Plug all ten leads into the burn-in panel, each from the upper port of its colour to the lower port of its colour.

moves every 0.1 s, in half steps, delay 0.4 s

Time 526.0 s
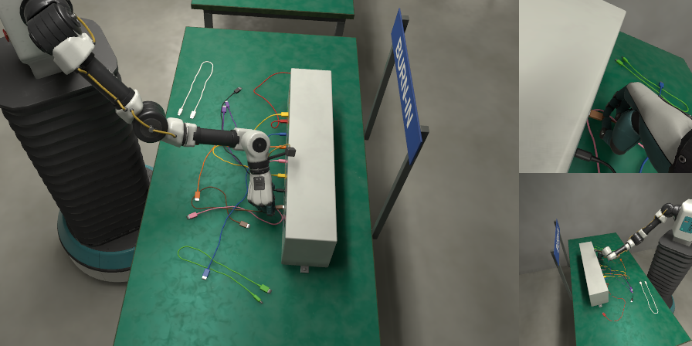C555 R517822443531595496487500401000t515540607i519553609m507545563r489543556l478542551e427759475

R509498501497496482500
R509496497498490490500
R512492498501492502500
R513488500502500510500
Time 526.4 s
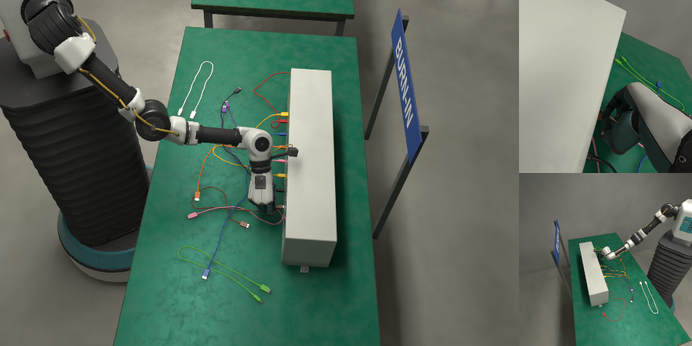C555 R517822443528596495485500401000t515540607i519553609m507545563r489543556l478542551e428758475

R511488502502506510500
R512492504500506500500
R510494505498504494500
hold
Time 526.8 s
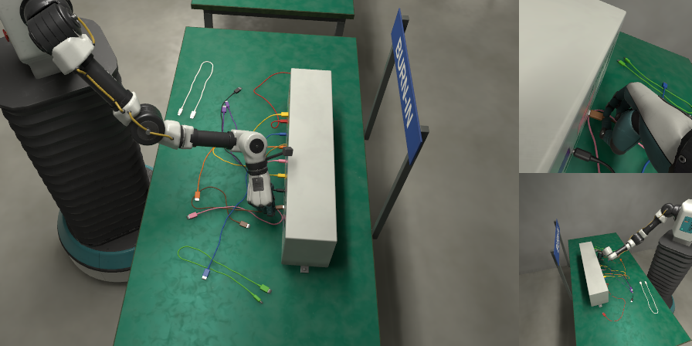C555 R518822443535594496489500401000t515540607i519553609m507545563r489543556l478542551e425760473

hold
hold
R504494500501494502500
R498494501501488504500
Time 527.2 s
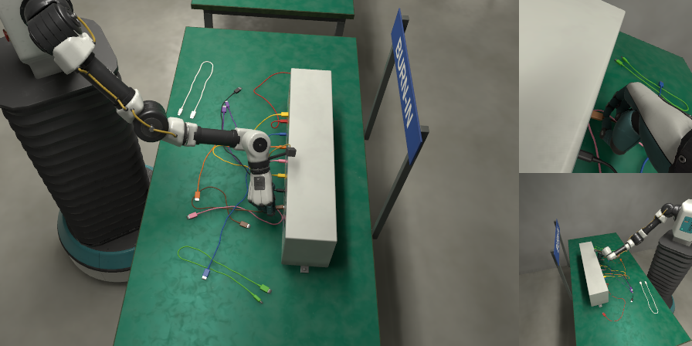C555 R518822443532594495485499401000t515540607i519553609m507545563r489543556l478542551e427759475

R491496499500486506500
R489496500500488506500
R487498500
hold
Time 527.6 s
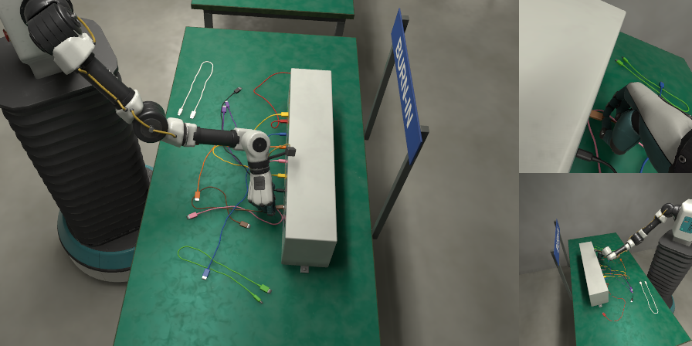C555 R518822443532595495487500401000t515540607i519553609m507545563r489543556l478542551e427759475

hold
hold
R494496500
R498498501
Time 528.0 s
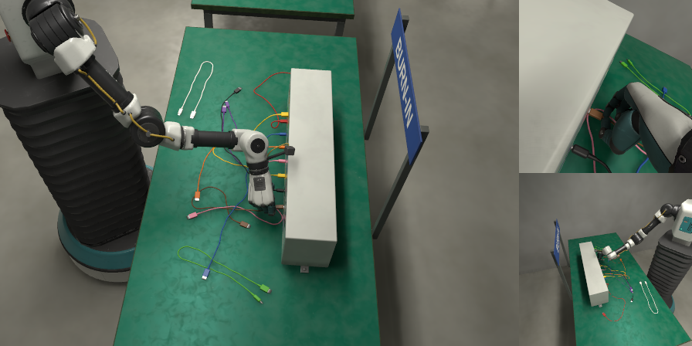C555 R517822443529596498495500400000t516539607i519553609m507545563r489543556l478542551e424760472

Rt504520485i505480483m500500502r500500502l501500501
R498496501t502505495i501497494m499499504r500499504l501498505
Rt501492499i499510498m499499506r501497507l501499505
Rt502490500i499512499m499499508r501498507l501498507
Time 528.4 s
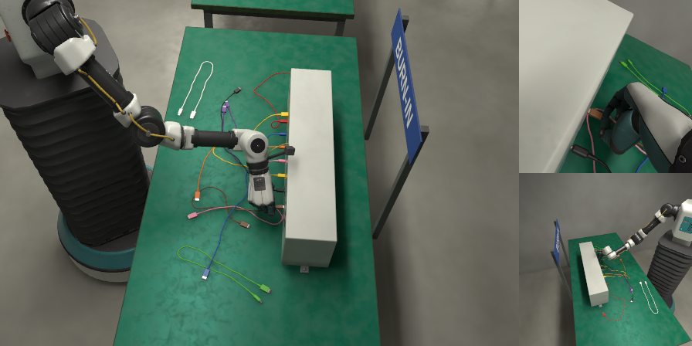C555 R517822443529596498495500400000t516539607i519553609m507545563r489543556l478542551e424760472

Rt501489502i498512501r500499505
Rt500495501i499505501m500499504r500500502
Rt500499500i500501500m500500502r500500502
R496494501i500498500m500500502
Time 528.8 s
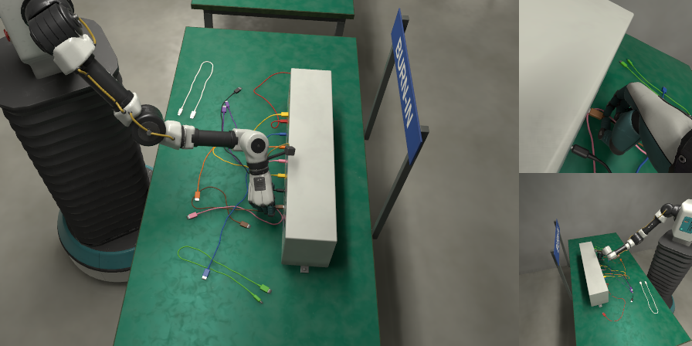C555 R517822443529596498495500400000t517539605i519555607m506544567r490541560l478540555e425760472

R492484503t500501500
R486474503499500498500
R479472501498500490500
R473480502500500483500
R475488503500500483500
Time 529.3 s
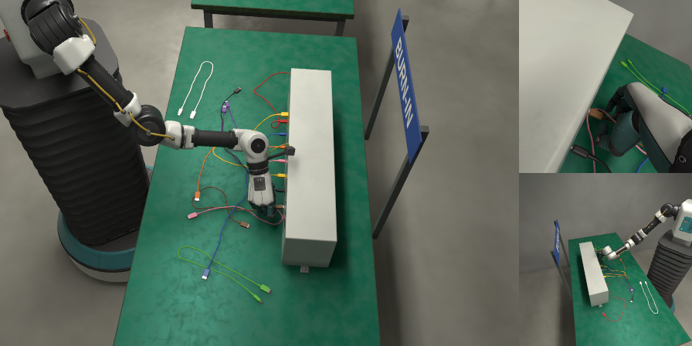C555 R517822443529596498494500400010t518529606i518565608m506544574r490540566l479539559e425760472

R482490503499500485500
R490494502
hold
hold
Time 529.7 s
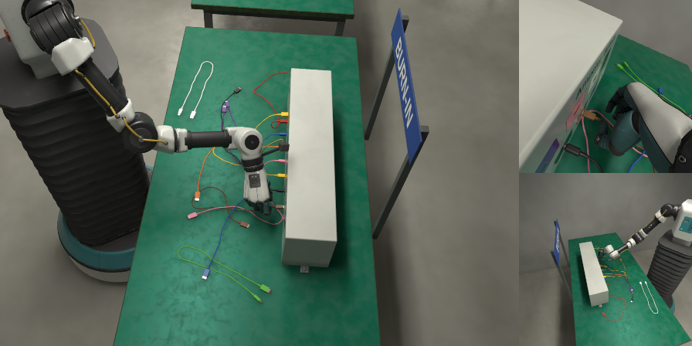C555 R515818443533594497494499400009t518530606i518564608m506543574r490540566l479539559e418763467

R510502498501506504500
R518506497501510508500
R522510501502512510500
R516514503501510508500
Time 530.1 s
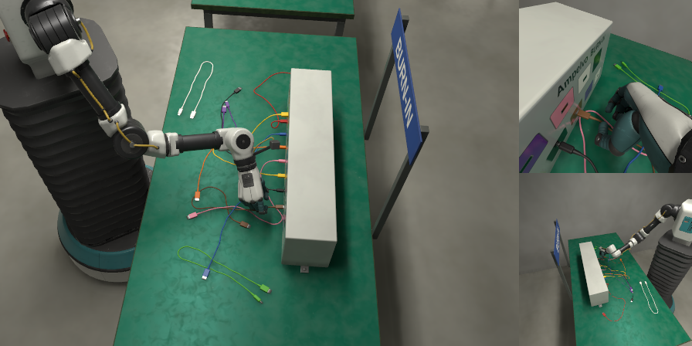C555 R512817443541591497494499400009t518530606i518564608m506543574r490540566l479539559e413764464

R511514500
R504514500
R500508500500500500500
hold
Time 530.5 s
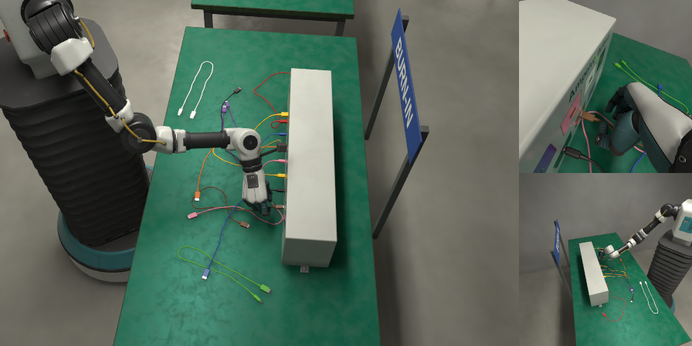C555 R515819443536593496489500401009t518530606i518564608m506543574r490540566l479539559e420762469

hold
hold
Rt500504500i501495500
R499494503
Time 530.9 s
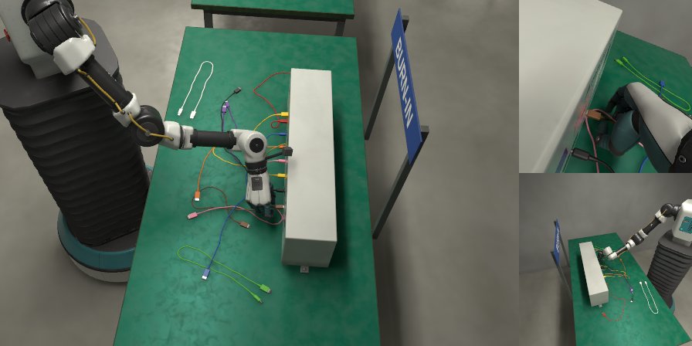C555 R517822443534594495487500401009t518530606i518564608m506543574r490540566l479539559e424761473

Ri501495500
Rt500502500i501495500
Rt500502500i500495500
Rt500502500i500495500
Rt500503500i500495500
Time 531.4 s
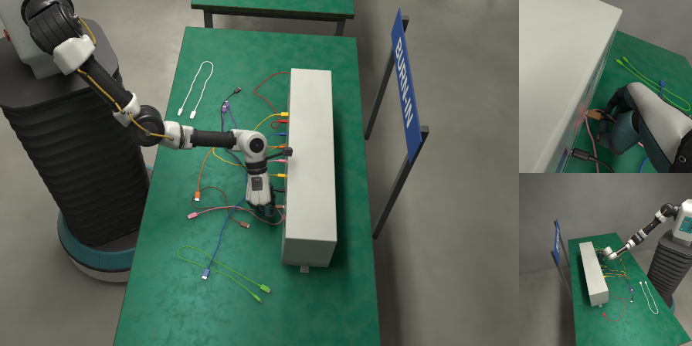C555 R517822443534594495487500401005t518533607i518561608m506544574r490540566l479539559e424761473

Ri501495499
Rt500503500
Rt500503498i501495497m500500499
Rt500504497m500500498r500500499l500500499
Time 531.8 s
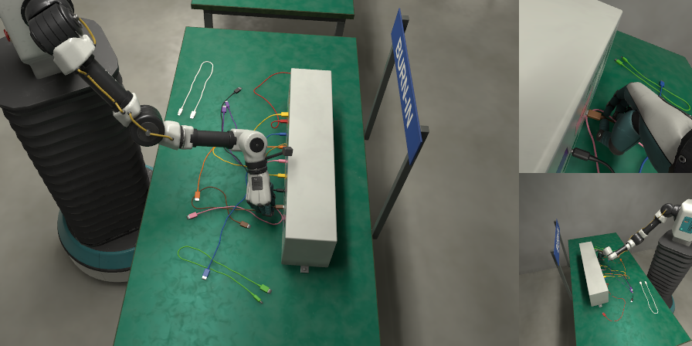C555 R517822443534594495487500401000t518536607i519555608m506544574r490540566l479539559e424761473

Ri500495497r500500498
Ri501495497m500500498l500500498
Rt501505497r500500498
Rt501506497i501494497m500500498
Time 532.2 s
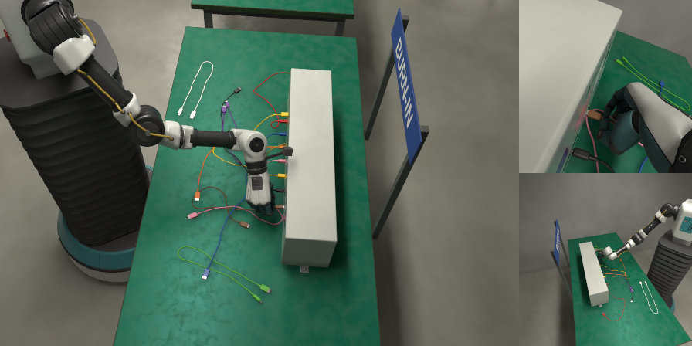C555 R517822443534594495487500401000t518537607i519552608m506544574r490540566l479539559e424761473

hold
R498496501t501507496i501493496r500501499l500501499
R502496499499500498500
R504496500501500497500t501509495i502492495m500500499r500501499
R506494500504500499500
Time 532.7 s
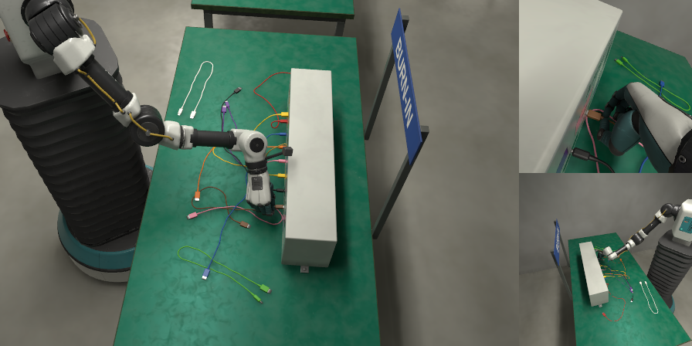C555 R517822443534594495487500401000t518537606i520552608m506544572r490540564l479539557e424761473

R508492499502500499500t501510495i502491494m500500499r499500499l501500499
R509490501494500500500
R510492503t502511494i502489493m500500499r500500499
R511492500504500499500t503512494r500500499
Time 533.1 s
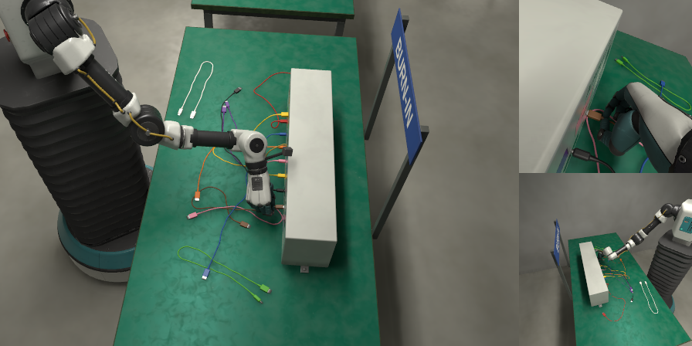C555 R517822443535594496487501401000t517537606i519551608m506544570r490541562l478540556e424761473

R510494498506500498500
R511494500497500499500t504513493i502488492m500500499l500500499
R510494505493500498500t504514492i502487491
R510492505497498499500
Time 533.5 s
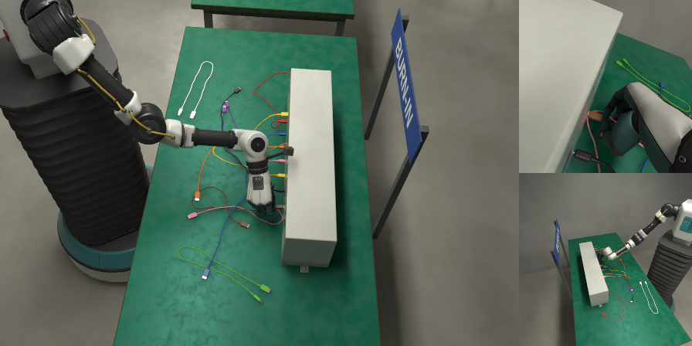C555 R518822442534594494487498401000t515537606i519551608m506544569r490541562l479540556e425760474

R512492504504498499500t504515491i503486490r500501499
hold
Rt504516490i503485489m500500499
R510492503499500498500
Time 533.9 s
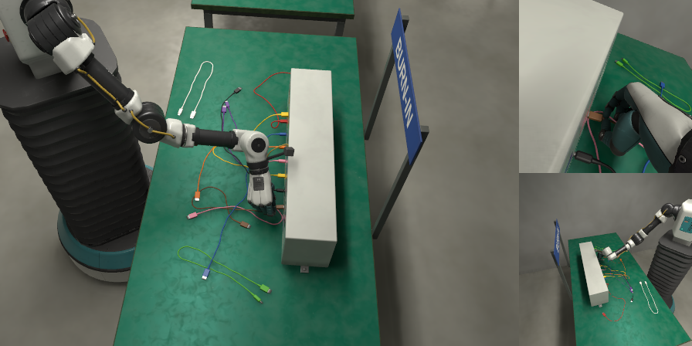C555 R518822442535594494486498401000t515537606i519551608m506544568r490541561l479540555e426760475

Rt505517490i504484489r500500499l500501499
Rt505518489i504484488
hold
R503492503t505519488i504483487m500501499r500500499
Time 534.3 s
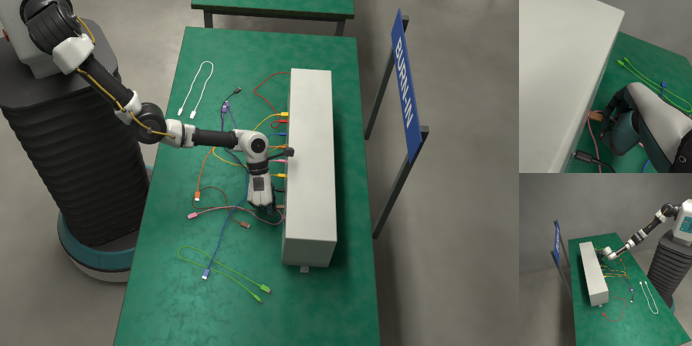C555 R518822442535594495487500401000t515537606i519551608m506544568r490542560l479540555e426760474

R498494505
R493496505t505520487i504482486
R489498504
R489498504t505521486i505481485m500500498r500501499l500500499
Rt505522485i505480484r500501498l500500498
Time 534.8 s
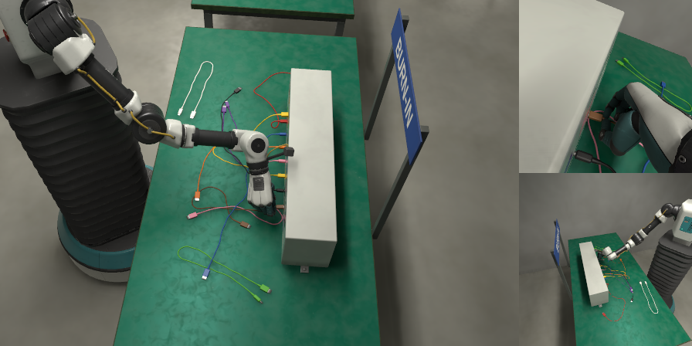C555 R518822442535594495487500401000t515537606i519551608m506544567r490542559l478541554e425760474

R490496502
Rt505523484i505480483
Rt505524483i505479482
Rt504522484i505481484r500500501l500500501
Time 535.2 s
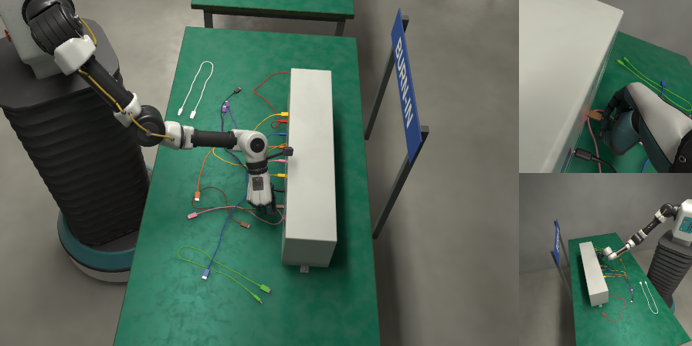C555 R518822443535593495487500401000t516537607i519551608m506545566r490542559l478541554e424761473

Rt503512493i502492492m500500502r500499502l501499502
Rt501499499i499507498m500499507r500498506l501499505
Rt501492500i498513500m500497507r500499504l500499503
Rt501490500i498514500m500499507l500499502
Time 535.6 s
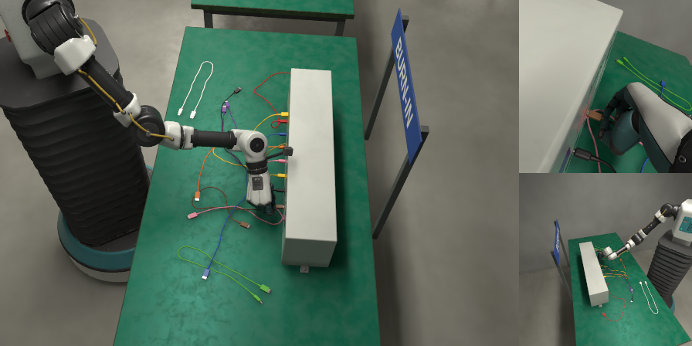C555 R517822443535593495487500401000t516537607i519551608m506545564r490542557l478541552e424761473

Rr500500502l500500502
Rt500497500i500503500
Rm500501501r500500502
R496490501t499499500i500501501r500500502l500500502
